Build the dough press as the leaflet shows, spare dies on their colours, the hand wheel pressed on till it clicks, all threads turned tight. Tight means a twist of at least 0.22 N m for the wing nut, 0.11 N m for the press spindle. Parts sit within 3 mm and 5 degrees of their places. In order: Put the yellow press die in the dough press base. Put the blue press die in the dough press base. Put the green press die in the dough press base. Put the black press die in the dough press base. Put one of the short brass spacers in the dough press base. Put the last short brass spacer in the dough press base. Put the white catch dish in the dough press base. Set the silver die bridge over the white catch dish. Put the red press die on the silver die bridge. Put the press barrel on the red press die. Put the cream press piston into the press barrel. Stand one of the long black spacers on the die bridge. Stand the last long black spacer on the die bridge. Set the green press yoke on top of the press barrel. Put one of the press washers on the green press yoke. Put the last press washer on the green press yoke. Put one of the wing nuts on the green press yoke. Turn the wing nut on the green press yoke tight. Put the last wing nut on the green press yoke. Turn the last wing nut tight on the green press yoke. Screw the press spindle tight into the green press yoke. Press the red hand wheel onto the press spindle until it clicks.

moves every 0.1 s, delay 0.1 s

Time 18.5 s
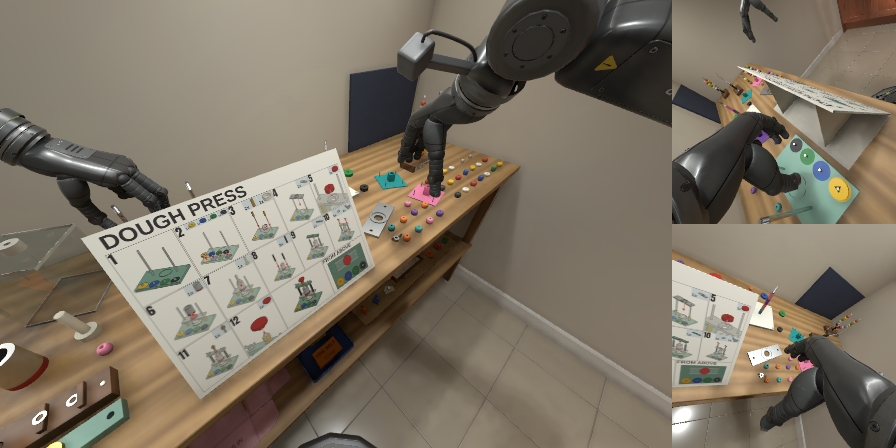C542 R537548336500600500482500598096t515488623i521606624m504606625r487607622l472604602e608522273 L416559321501600500407501463056t515489624i524418626m506418625r490460566l479460559e369550253 E505533

L517453508500480500500
L517454508500480500500
L517453508500480500500
L517453508500480500500e516473520
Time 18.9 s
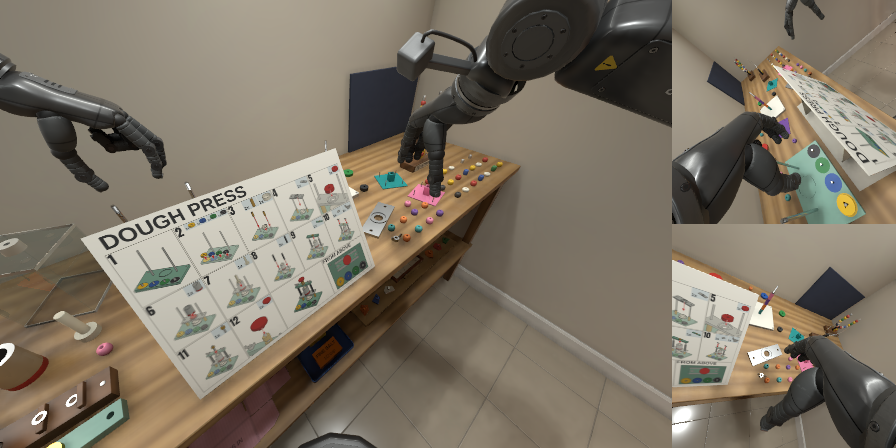C542 R537548336500600500482500598096t515488623i521606624m504606625r487607622l472604602e608522273 L423540325501600500421501439056t515489624i524418626m506418625r490460566l479460559e373544261 E505533

L518453508500480500500
L519453507501480500500
L523455504501481500500
L532469493500486501500
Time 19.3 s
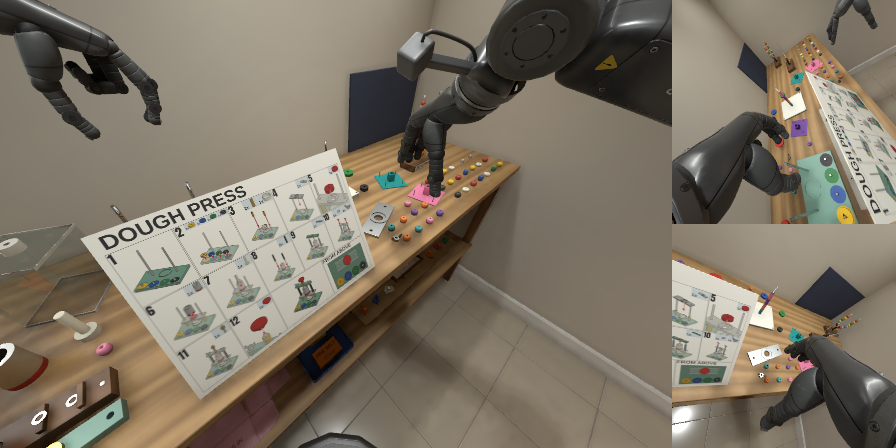C542 R537548336500600500482500598096t515488623i521606624m504606625r487607622l472604602e608522273 L430521329502600501441501419056t515489624i524418626m506418625r490460566l479460559e381532269 E505533

L540485484500491501500
L535500482
L523507486
L511507492
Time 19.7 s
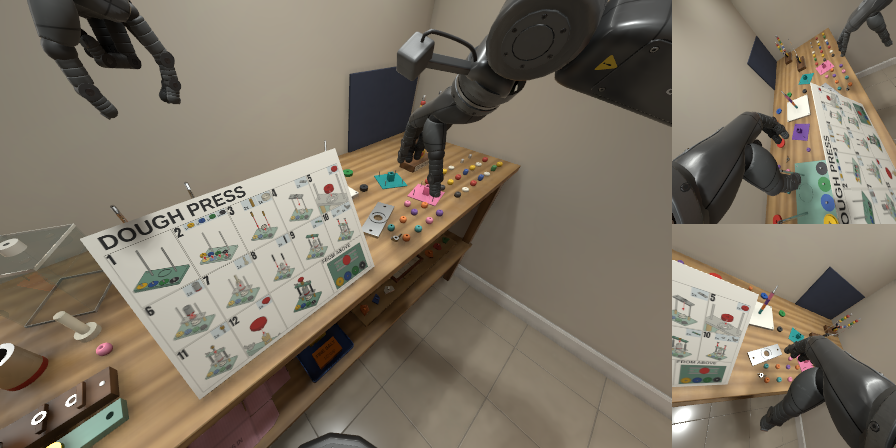C542 R537548336500600500482500598096t515488623i521606624m504606625r487607622l472604602e607522273 L443517324500600501451501413056t515489624i524418626m506418625r490460566l479460559e386525273 E505533

hold
hold
hold
hold
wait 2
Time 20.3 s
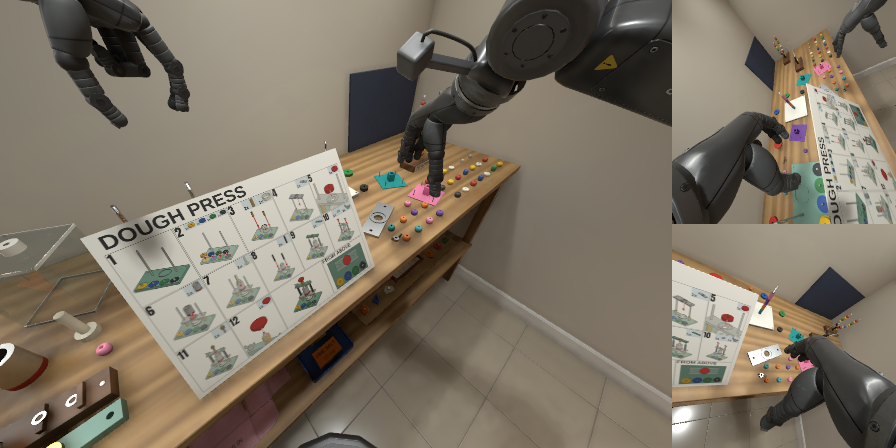C542 R537548336500600500482500598096t515488623i521606624m504606625r487607622l472604602e608522273 L445518323501600501450501413056t515489624i524418626m506418625r490460566l479460559e386526273 E505533

R501498498
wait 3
B501499500
B503496501
B507490503
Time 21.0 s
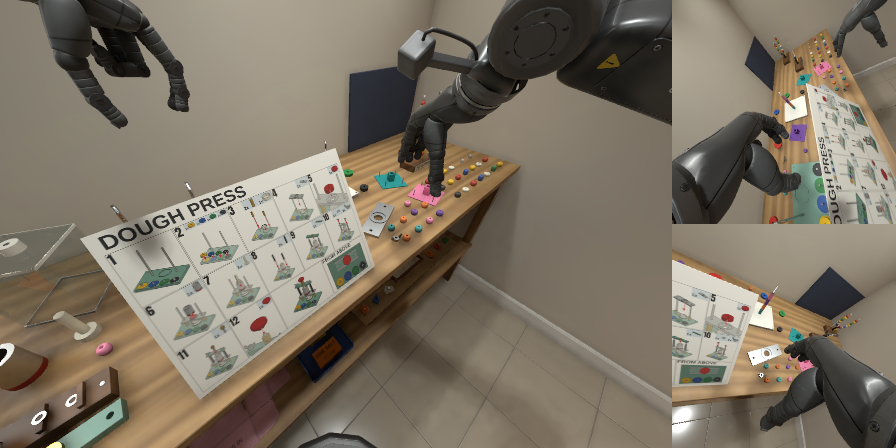C542 R537547335500600500482500598096t515488623i521606624m504606625r487607622l472604602e608522273 L445518323501600501450501413056t515489624i524418626m506418625r490460566l479460559e386526274 E505533

B512484504
L504499500500500500500 B516479505
L504499501 B520475506
Le498498496 B523470508
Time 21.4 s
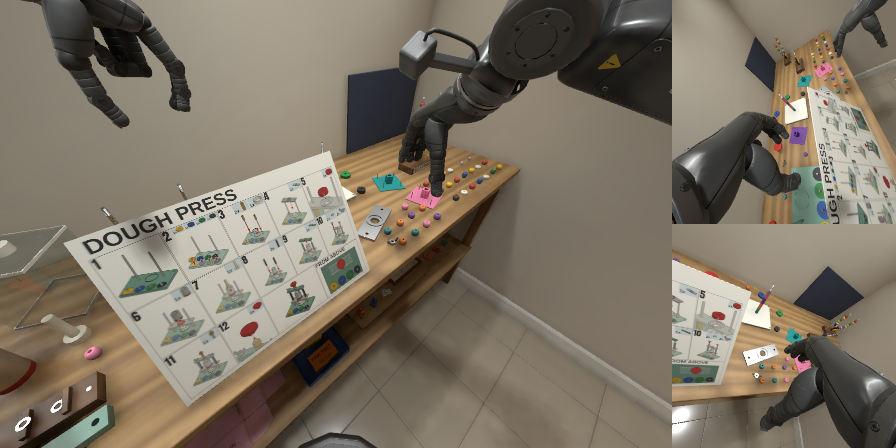C542 R538547336500600500482500598096t515488623i521606624m504606625r487607622l472604602e609522274 L445518323501600501450501413056t515489624i524418626m506418625r490460566l479460559e387526274 E505533

B526466509
B529462510
B532458511
B536454512
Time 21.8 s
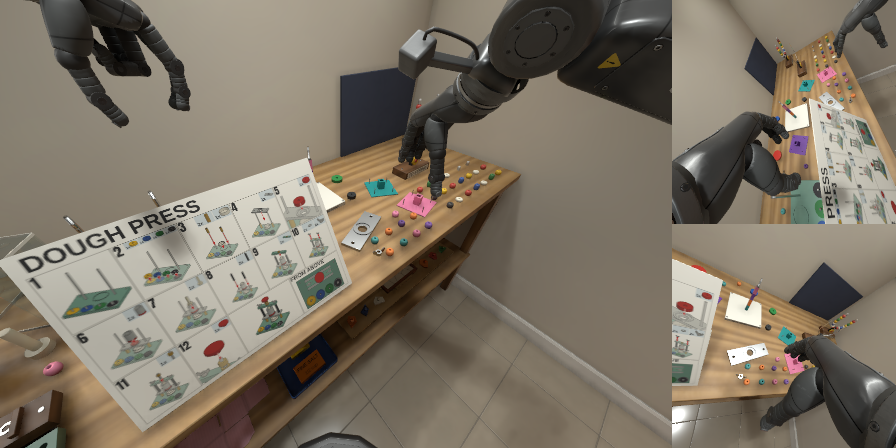C542 R537547336500600500482500598096t515488623i521606624m504606625r487607622l472604602e608522273 L445518323501600501450501413056t515489624i524418626m506418625r490460566l479460559e386525273 E505533

B538451513
B540449514
B542447514
B544444514
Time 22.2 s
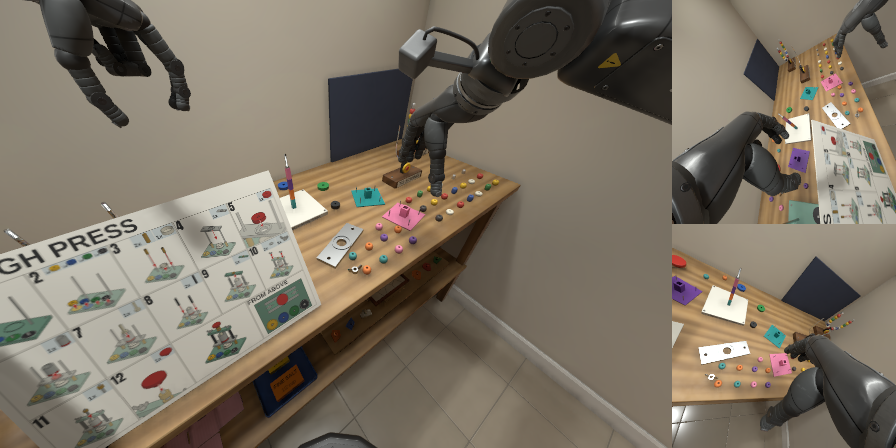C542 R537547336500600500482500598096t515488623i521606624m504606625r487607622l472604602e608522273 L445518323501600501450501413056t515489624i524418626m506418625r490460566l479460559e386525273 E505533

B544443515
B546441516
B545442515
B546442515
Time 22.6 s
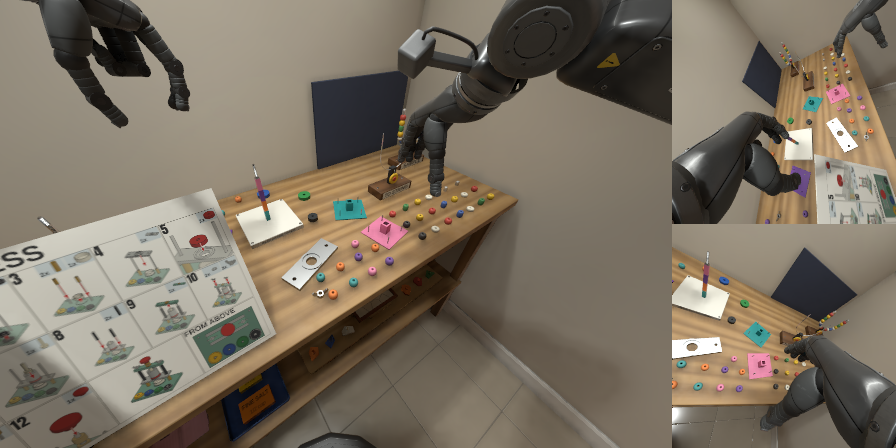C542 R537547336500600500482500598096t515488623i521606624m504606625r487607622l472604602e608522273 L445518323501600501450501413056t515489624i524418626m506418625r490460566l479460559e386525273 E505533

B546442515
B545443515
B543443515
B542445515
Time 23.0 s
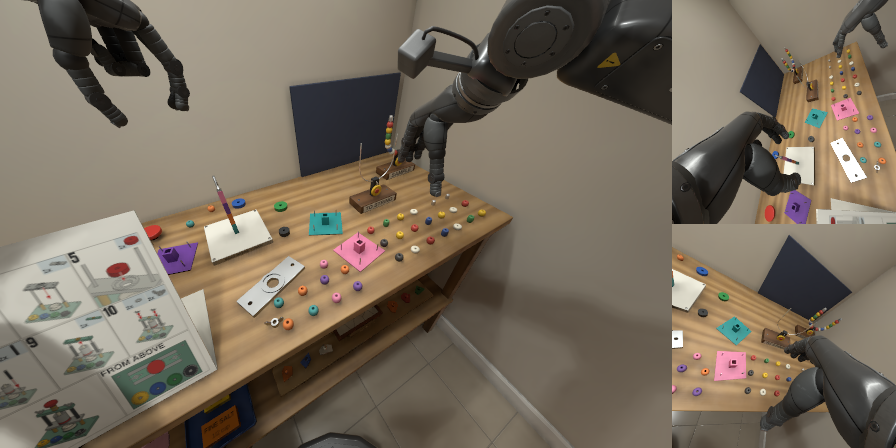C542 R537547335500600500482500598096t515488623i521606624m504606625r487607622l472604602e608522273 L445518323501600501450501413056t515489624i524418626m506418625r490460566l479460559e386525272 E505533

B541447514
B539450513
B536453512
B535456511
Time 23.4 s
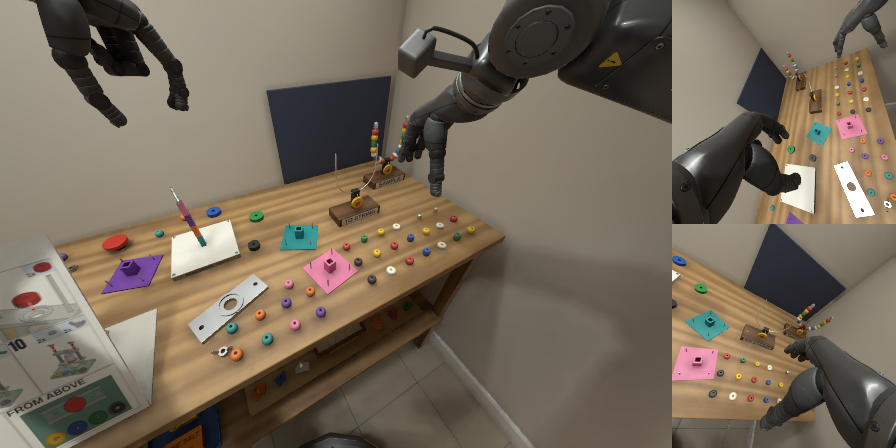C542 R537547335500600500482500598096t515488623i521606624m504606625r487607622l472604602e607522273 L445518323501600501450501413056t515489624i524418626m506418625r490460566l479460559e385525272 E505533

B531461510
B528464509
B524468509
B521473508
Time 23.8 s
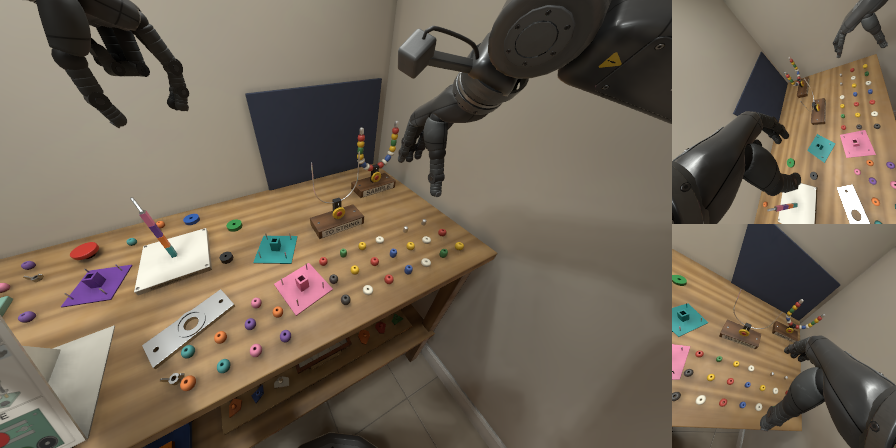C542 R537547335500600500482500598096t515488623i521606624m504606625r487607622l472604602e607522273 L445518323501600501450501413056t515489624i524418626m506418625r490460566l479460559e385525272 E505533

B517478506
B513482504
B509487503
B505493502
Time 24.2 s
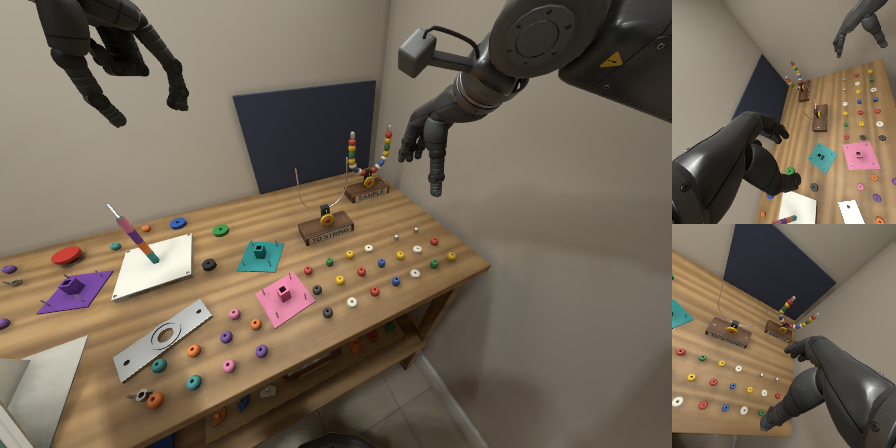C542 R537547335500600500482500598096t515488623i521606624m504606625r487607622l472604602e607521273 L445518323501600501450501413056t515489624i524418626m506418625r490460566l479460559e385525272 E505533

hold
hold
hold
hold
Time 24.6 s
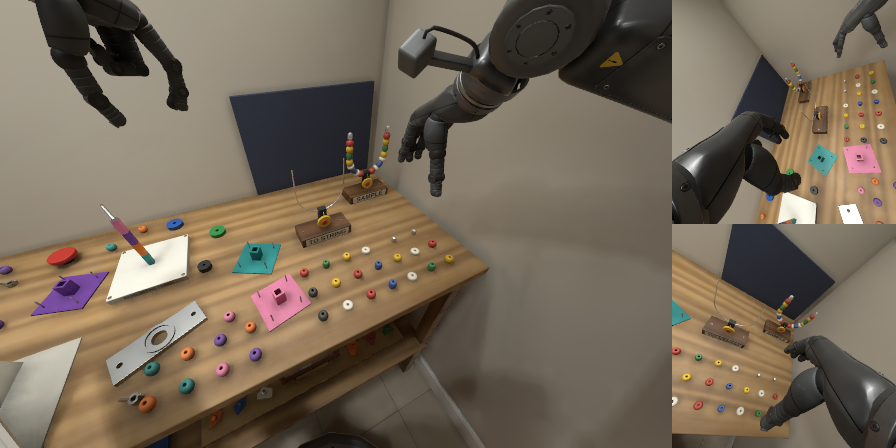C542 R537547335500600500482500598096t515488623i521606624m504606625r487607622l472604602e608522273 L445518323501600501450501413056t515489624i524418626m506418625r490460566l479460559e385525272 E505533

hold
hold
hold
hold
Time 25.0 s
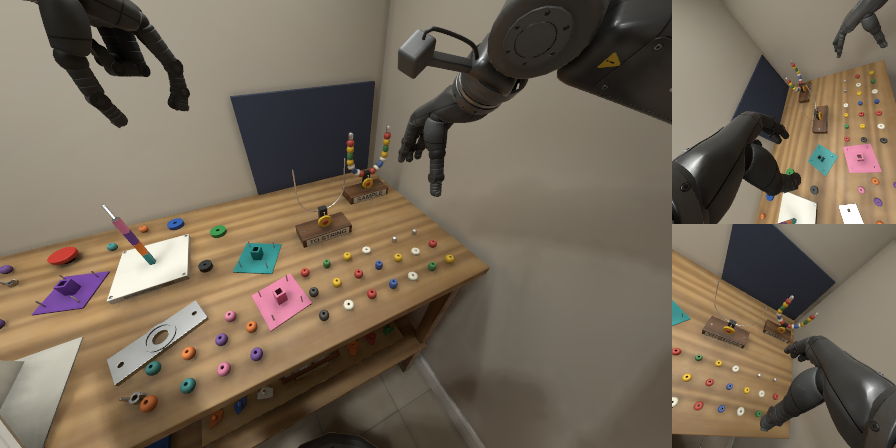C542 R537547335500600500482500598096t515488623i521606624m504606625r487607622l472604602e607522273 L445518323501600501450501413056t515489624i524418626m506418625r490460566l479460559e386525272 E505533

E501500
E514502
E541504
E575507
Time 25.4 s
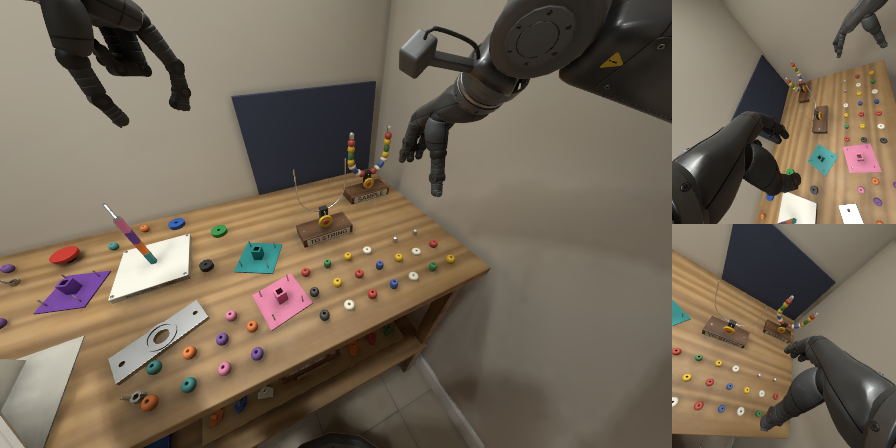C542 R538547335500600500483500599096t515488623i521606624m504606625r487607622l472604602e608522272 L446518324501600501449501414056t515489624i524418626m506418625r490460566l479460559e386525274 E506533

E601509
E609509
E598508
E568506
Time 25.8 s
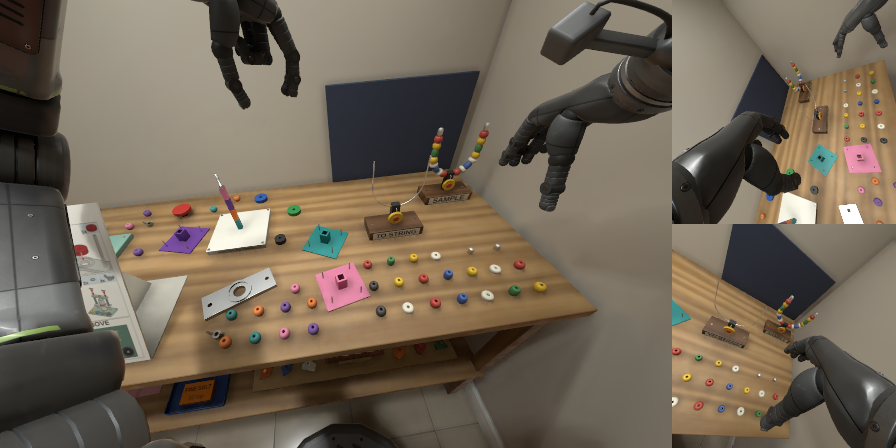C543 R575547316500600500519500598096t515488623i521606624m504606625r487607622l472604602e618521232 L484518338501600500422501437056t515489624i524418626m506418625r490460566l479460559e411525312 E526535

hold
hold
hold
hold
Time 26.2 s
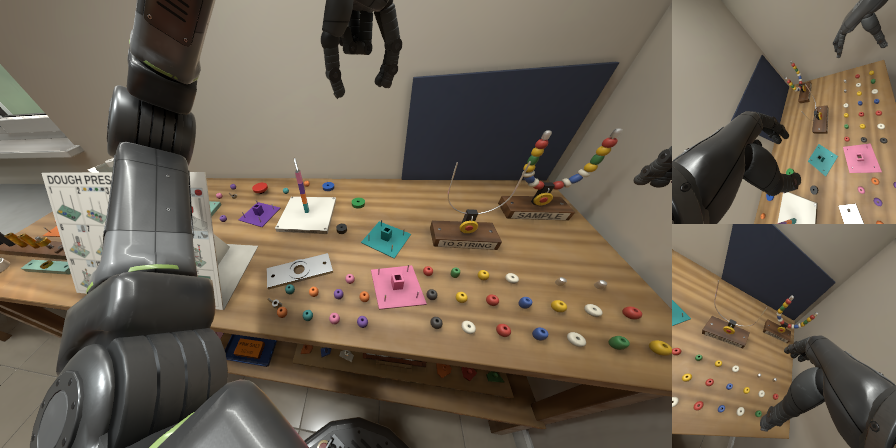C543 R593547297500600500541500591096t515488623i521606624m504606625r487607622l472604602e616521206 L510518339501600500410501456056t515489624i524418626m506418625r490460566l479460559e433525331 E540536

hold
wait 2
Le497495497
Le491491493
Le488487490
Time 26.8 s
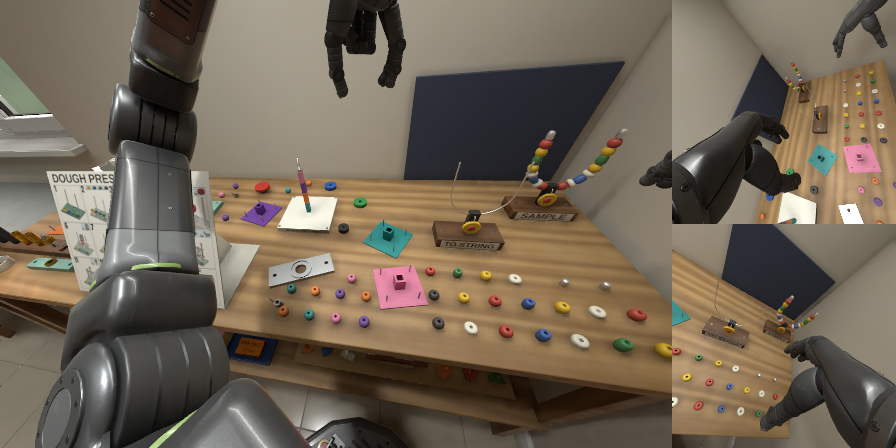C543 R594547297500600500541500591096t515488623i521606624m504606625r487607622l472604602e616521205 L511518339501600500410501457056t515489624i524418626m506418625r490460566l479460559e433524331 E540536

Le488486489
Le489487489
Le490488489
Le490488489
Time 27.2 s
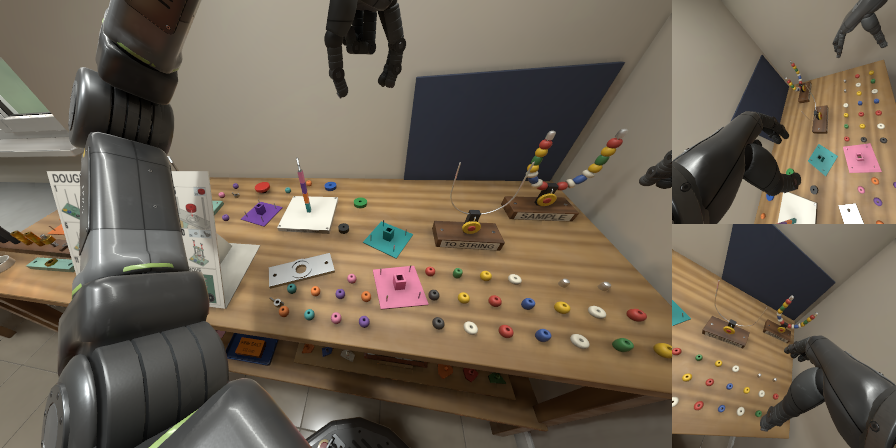C543 R594547297500600500541500591096t515488623i521606624m504606625r487607622l472604602e616521205 L511518339501600500410501457056t515489624i524418626m506418625r490460566l479460559e428519327 E540536

Le491486488
Le491486487
Le493487488
hold
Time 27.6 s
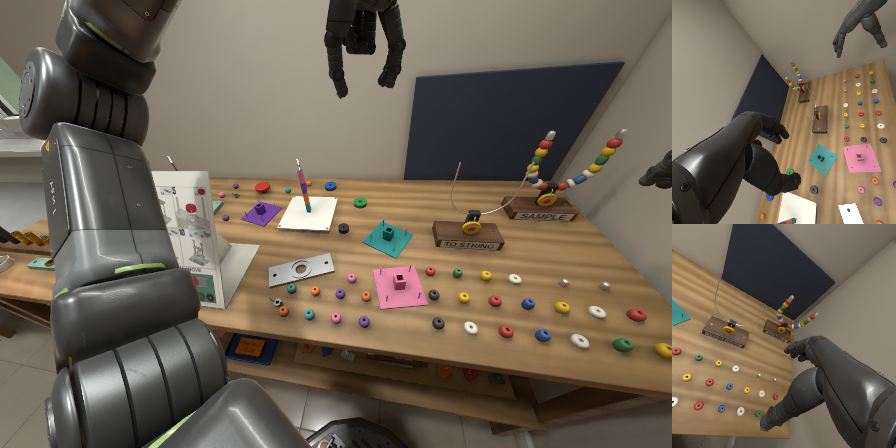C543 R594547297500600500541500591096t515488623i521606624m504606625r487607622l472604602e616521205 L511518339501600500410501457056t515489624i524418626m506418625r490460566l479460559e424514322 E540536

hold
hold
L498506506500496500500t500499500
L496514513500492501500i500501500m500501500e498511506
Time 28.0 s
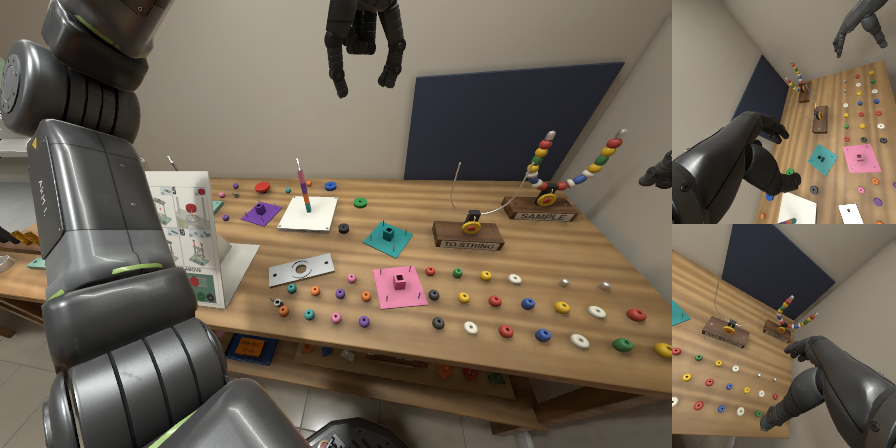C543 R594547297500600500541500591096t515488623i521606624m504606625r487607622l472604602e616521205 L511518339501600500410501457056t515489624i524418626m506418625r490460566l479460559e423512320 E540536

L493524522501487502500e499519511
L492530528501483502500e497520510
L491533533501481502500
L490534533501480502500
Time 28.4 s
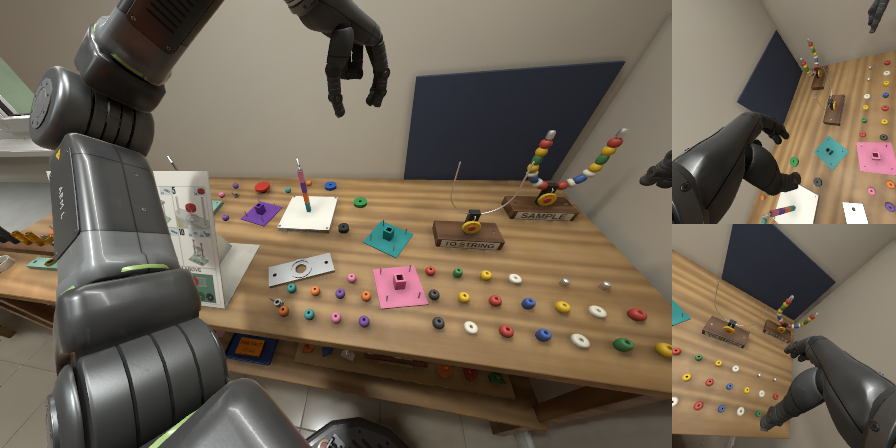C543 R594547297500600500541500591096t515488623i521606624m504606625r487607622l472604602e616521205 L508528349499600500420499440054t515488624i524419626m506419625r490460566l479460559e422518323 E540536

L489535533501480503500
L490536534501480503500
L490536535501480503500
L491535534501480502500
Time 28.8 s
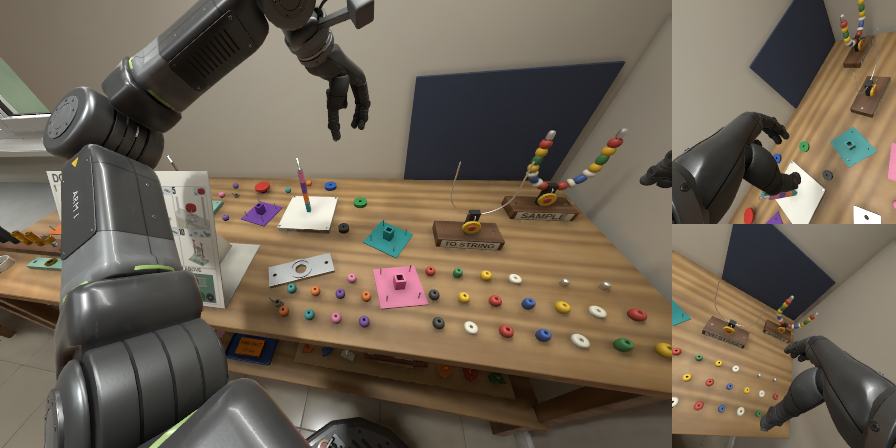C543 R594547296500600500541500591096t515488623i521606624m504606625r487607622l472604602e616521205 L504543364495600500440497420054t515488624i524419626m506419625r490460566l479460559e421524325 E540536

L490535534501479502500e504504504
L490535534501480503500
L490534533501480503500
L491535533501480503500
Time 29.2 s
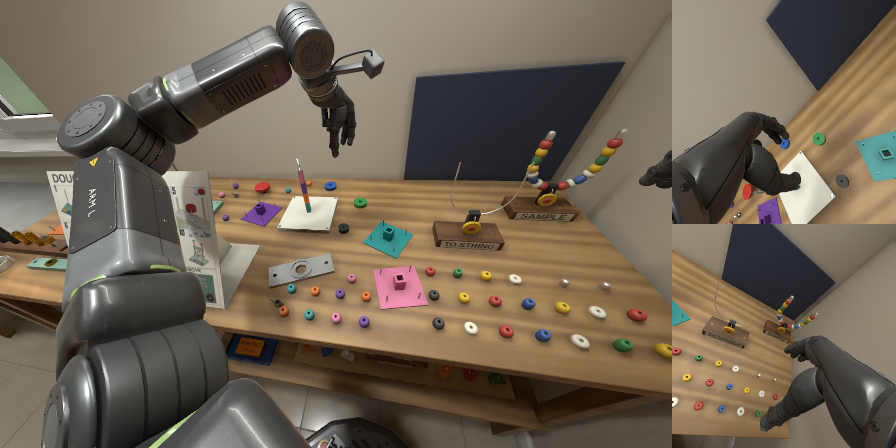C543 R594547297500600500541500591096t515488623i521606624m504606625r487607622l472604602e616521205 L499558378492600499465496406054t515488624i524419626m506419625r490460566l479460559e422526327 E540536

L491535534502480502500
L491534534502480502500
L490535534501480503500
L490535535501480503500e525504510
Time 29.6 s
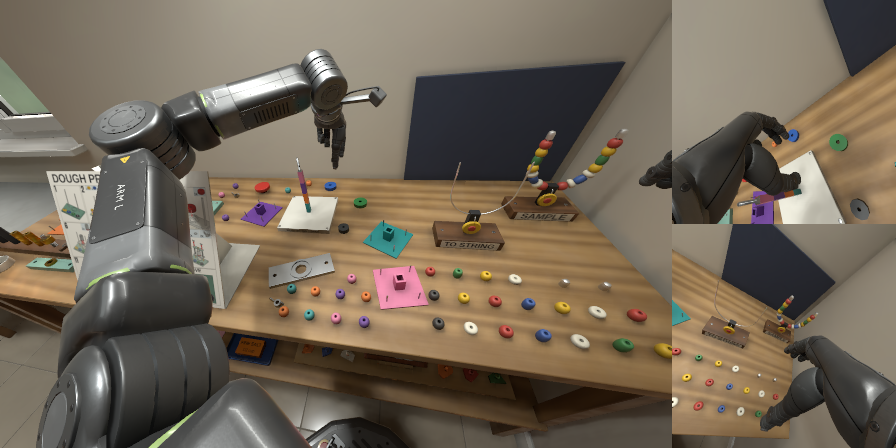C543 R594547297500600500541500591096t515488623i521606624m504606625r487607622l472604602e616521205 L495573392489599497493496400054t515488624i524419626m506419625r490460566l479460559e428529330 E540536

L490535534501480503500e527506510
L490534534502480502500e532508512
L491534533502480502500
L491534533501480502500
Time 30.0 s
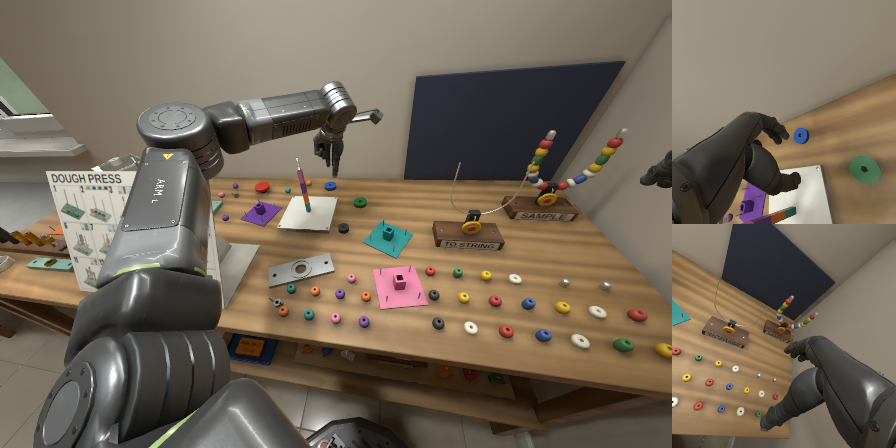C543 R594547296500600500541500591096t515488623i521606624m504606625r487607622l472604602e616521205 L491588407487599494521497402054t515488624i524419626m506419625r490460566l479460559e439532335 E540536

L491534533501481503500
L491532531501482503500
L494527523501487502500
L496520513501491501500
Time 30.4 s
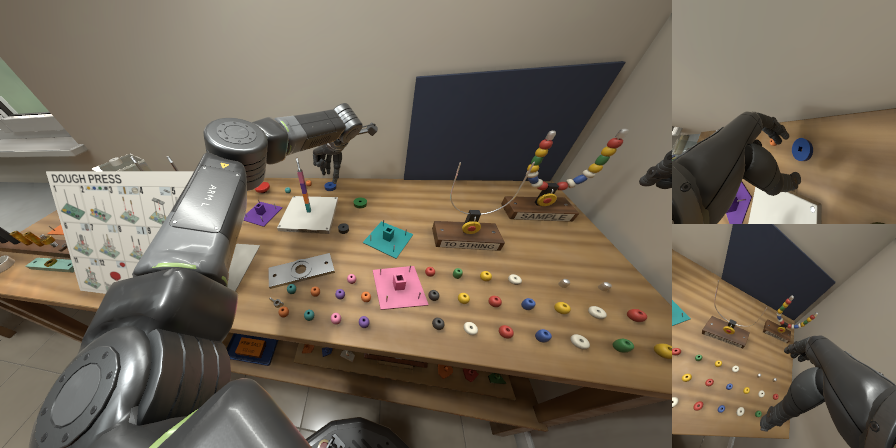C543 R594547296500600500541500591096t515488623i521606624m504606625r487607622l472604602e616521205 L487602420485598491546499411054t515488624i524419626m506419625r490460566l479460559e455540339 E540536

L498510505
hold
hold
hold
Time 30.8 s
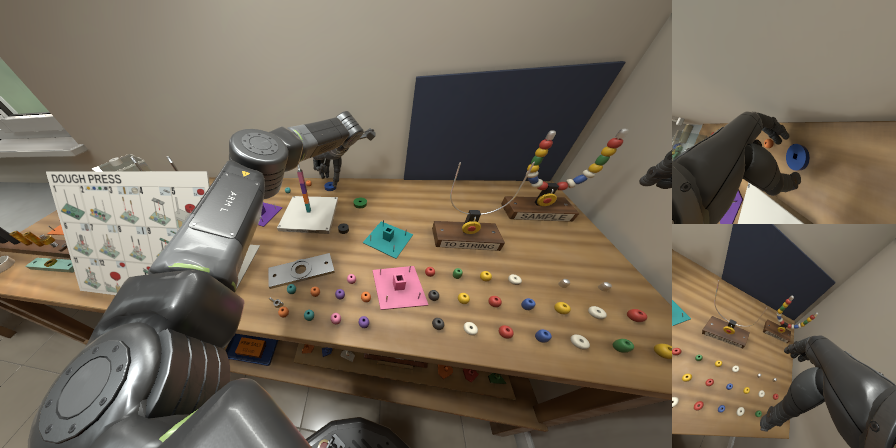C543 R593547296500600500541500591096t515488623i521606624m504606625r487607622l472604602e616521205 L486606423485598491551500414054t515488624i524419626m506419625r490460566l479460559e462546339 E540536

hold
L500505499
L500511500
L500514500
L501510499
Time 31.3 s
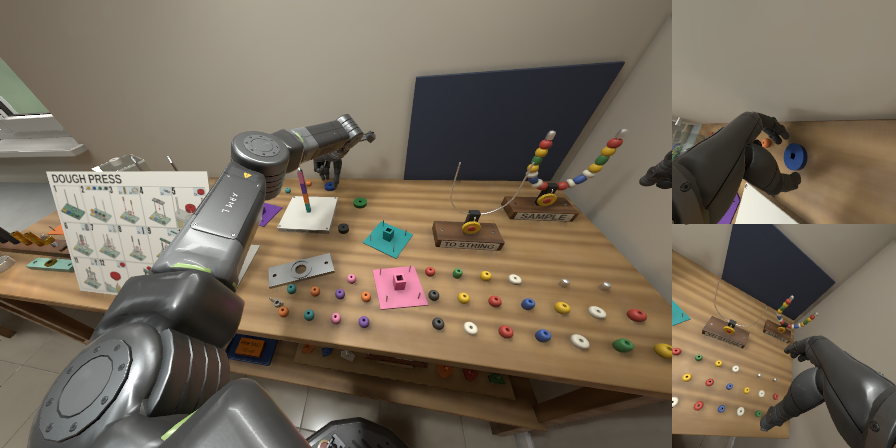C543 R594547296500600500541500591096t515488623i521606624m504606625r487607622l472604602e616521205 L486609423485598491551500414054t515488624i524419626m506419625r490460566l479460559e463547340 E540536

L500506498501500500500
hold
hold
hold
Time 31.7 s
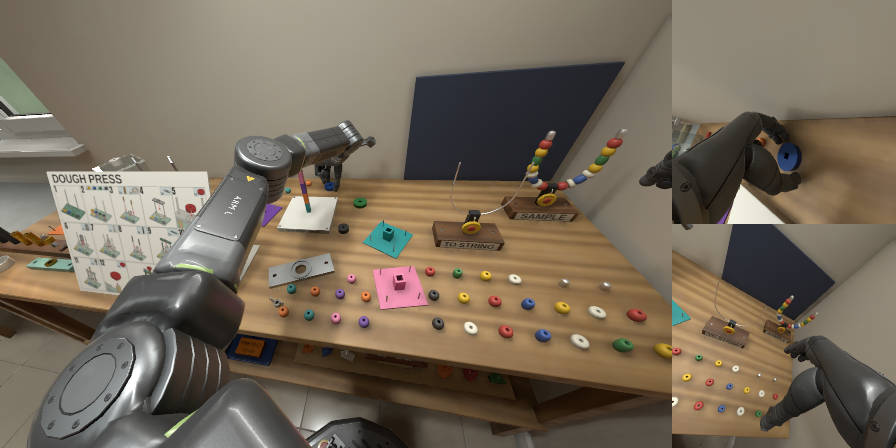C543 R594547296500600500541500591096t515488623i521606624m504606625r487607622l472604602e616521205 L486612423485598492551501414054t515488624i524418626m506419625r490460566l479460559e463549340 E540536

Lt500497500i500503500m500503500
L500500498499501500500t500495500i500505500m500505500
R500499499 Lm500505500
L500500498t500496500m500505500
Lt500496500i500505500m500505500
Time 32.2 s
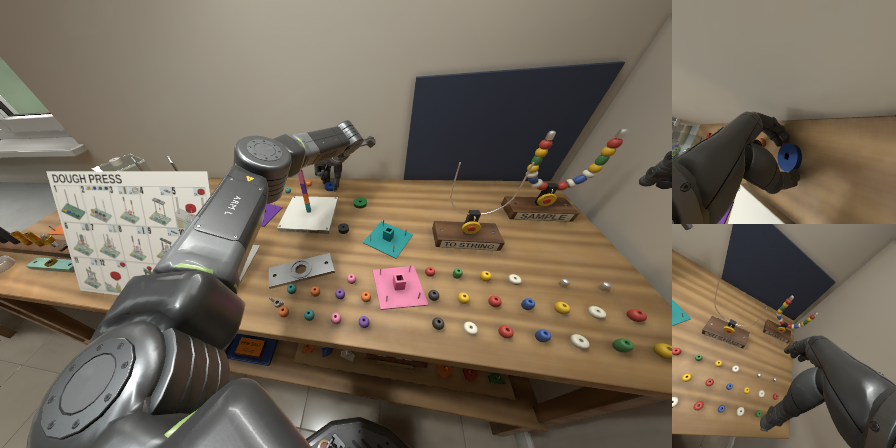C543 R594547296500600500541500591096t515488623i521606624m504606625r487607622l472604602e616521205 L486611423484598492550501413047t515484624i524420626m506424625r490460566l479460559e463549340 E540536

Li500505500m500505500
Lt500501500i500505500m500501500
Li500506500
Lm500499500
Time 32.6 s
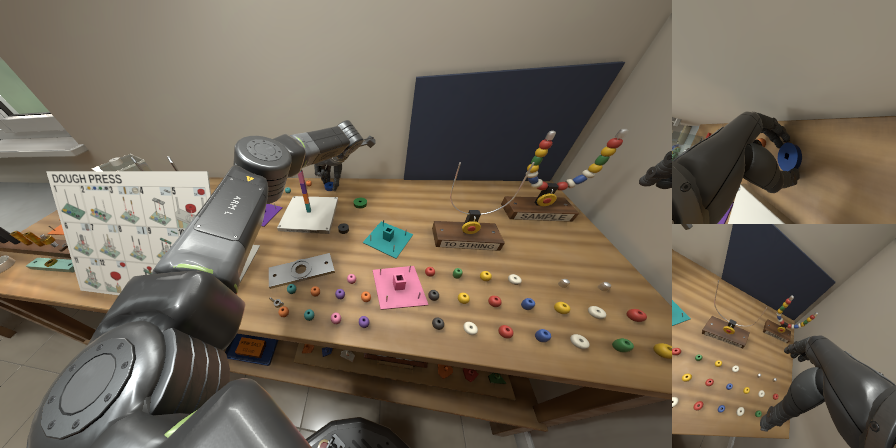C543 R594547296500600500541500591096t515488623i521606624m504606625r487607622l472604602e616521205 L486611423484598492550501413044t515483624i524422626m506427626r490460566l479460559e463549340 E540536

Li500507500
hold
Li500507499
Li500508499
hold
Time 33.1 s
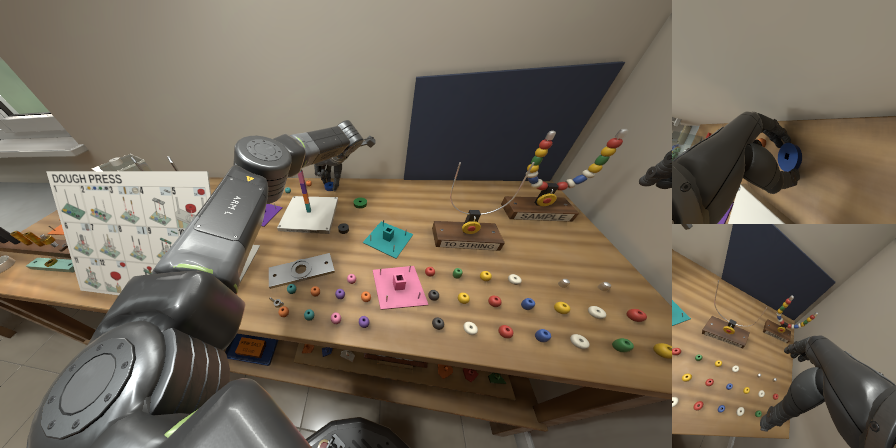C543 R594547296500600500541500591096t515488623i521606624m504606625r487607622l472604602e616521205 L486611423484598492550501413042t515484624i524428626m506426626r490460566l479460559e463549340 E540536

Lt500495499i500502499m500503499
Lt501487498i499505499m500506498r500500498l500500498
Lt501480496i499509498m500509497r500500497
Lt501480496i499511498m500509498r500500497l500500497
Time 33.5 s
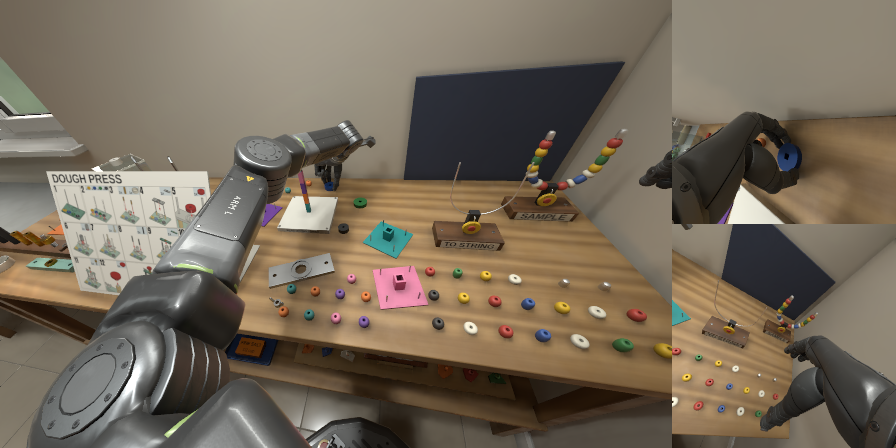C543 R594547296500600500541500591096t515488623i521606624m504606625r487607622l472604602e616521205 L486611423485598492550501413039t515482624i524429625m506428625r490460566l479460559e463549340 E540536

Lt501480496i499512497m500510497r500500497
Lr500500497l501499498
Lr500500497l501499498
Lr500500497l500499498
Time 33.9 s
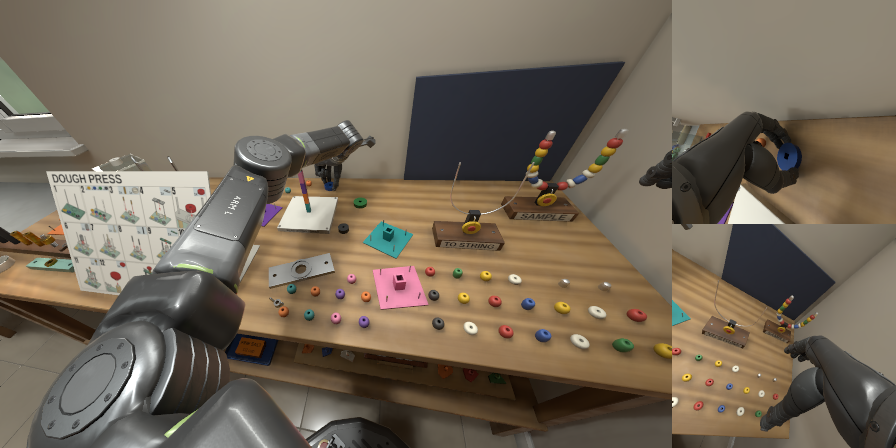C543 R594547296500600500541500591096t515488623i521606624m504606625r487607622l472604602e616521205 L486612423485598492550501413037t515481624i524430625m506428625r490460561l479460555e463549340 E540536

L500498498
L501490498t502480496r500499497l500500498
L501479497500501500500
L503468495501506500500t502486498i499508499m499506499l500499498e490479499
L505464493500512500500r499499499
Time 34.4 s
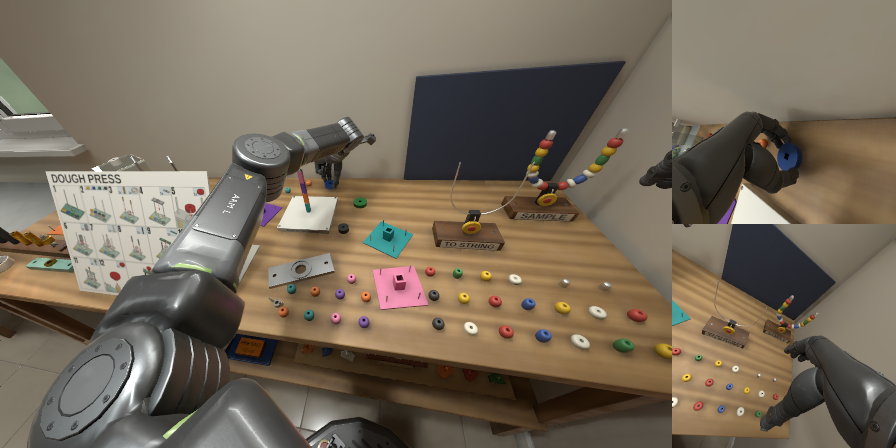C543 R594547296500600500541500591096t515488623i521606624m504606625r487607622l472604602e616521205 L487608423485598491550500413037t515481624i524430625m507428625r490459557l479459553e462547339 E540536

L508465491500516499500l500499499
L509469491500518499500r500499499
L509471491500519500500
L509472491500519500500
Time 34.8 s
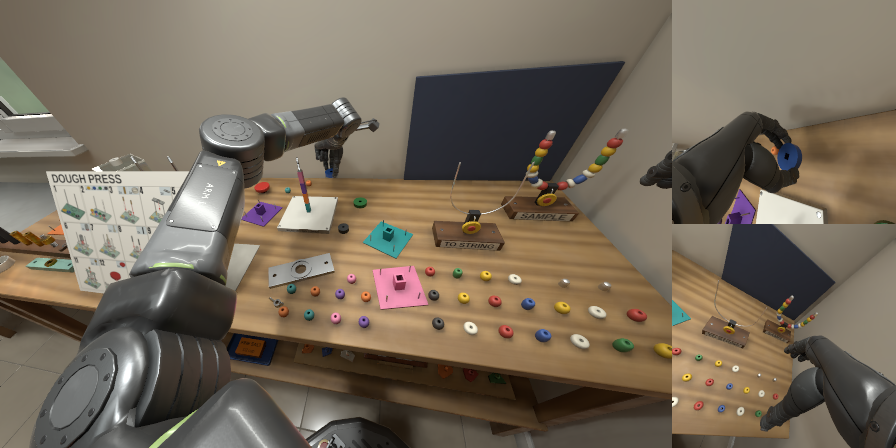C543 R594547296500600500541500591096t515488623i521606624m504606625r487607622l472604602e616521205 L489595420484599495531501405037t516481624i524430626m506428625r490458556l478458551e453538338 E540536

L510472490500519500500r499499500
L509471490500519500500e487487496
L509471490500519500500
L509471490500519500500
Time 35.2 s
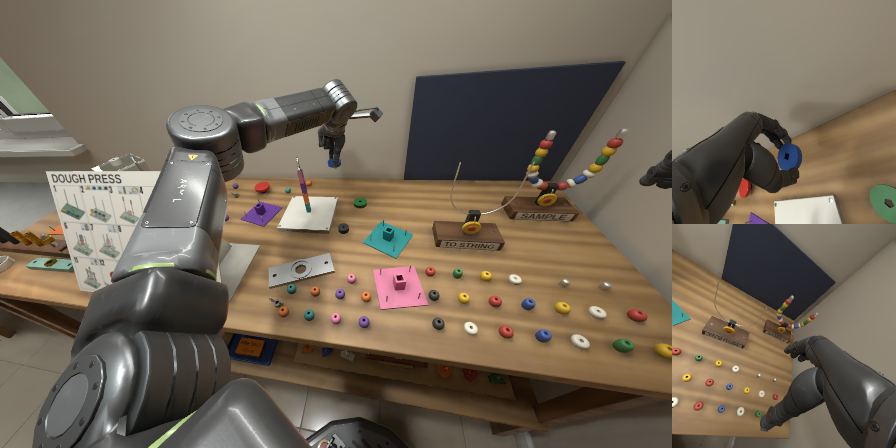C543 R594547296500600500541500591096t515488623i521606624m504606625r487607622l472604602e616521205 L493584417483598500505500400037t516481624i524430626m506428625r490458556l478458551e446533336 E540536

L510472490500519500500
L509472491500518500500
L510472491500519500500
L509472491500519500500
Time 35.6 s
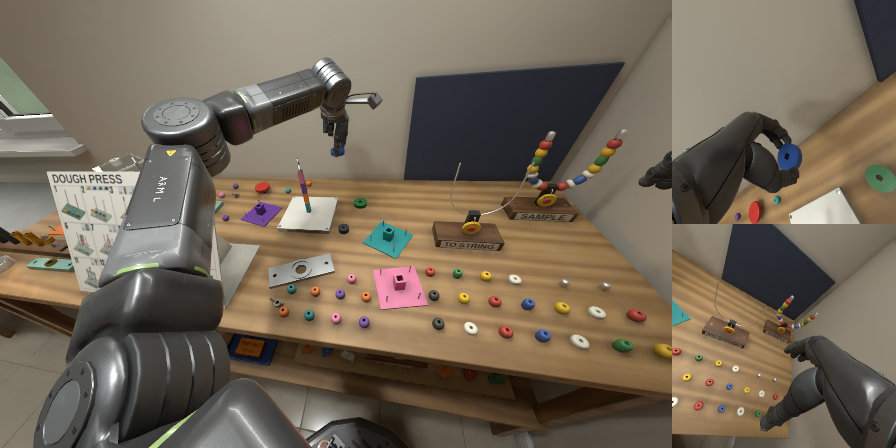C543 R594547297500600500541500591096t515488623i521606624m504606625r487607622l472604602e616521205 L497574414483598504478500402037t516481624i524430626m506428625r489458556l478458551e441530335 E540536

L509473490500518499500
L508474491500517499500
L506479493500513500500
L504484495500510500500e501494498
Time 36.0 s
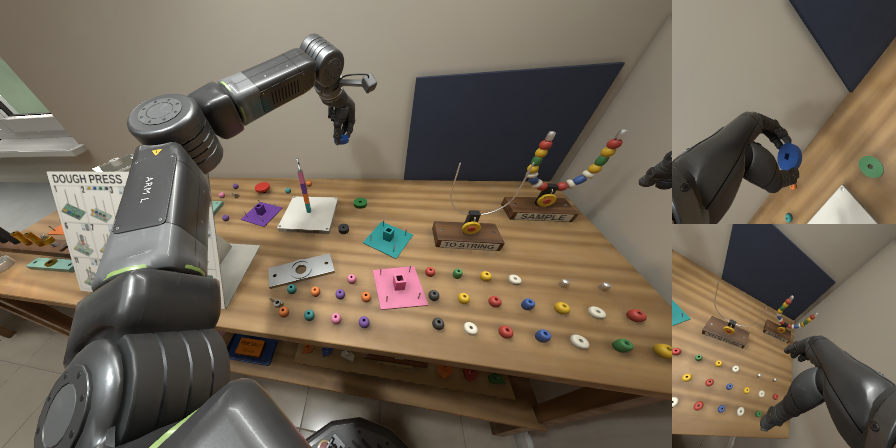C543 R594547297500600500541500591096t515488623i521606624m504606625r487607622l472604602e616521205 L501563411485599508454501411037t516481624i524430626m506428625r489458556l478458551e439529334 E540536

L503492496
hold
hold
hold
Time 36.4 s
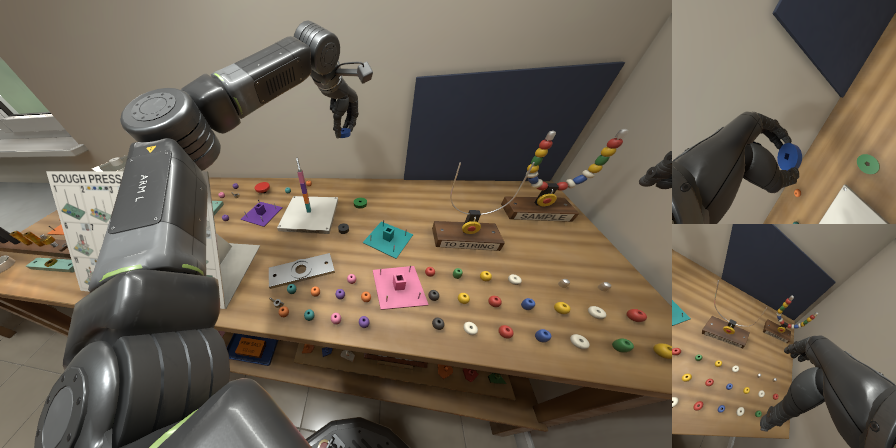C543 R594547296500600500541500591096t515488623i521606624m504606625r487607622l472604602e616521205 L502559410486599510447501415037t516481624i524430626m506428625r489458556l478458551e438527333 E540536

hold
hold
hold
L500499498
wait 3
B499502501
B497507502
B494515505
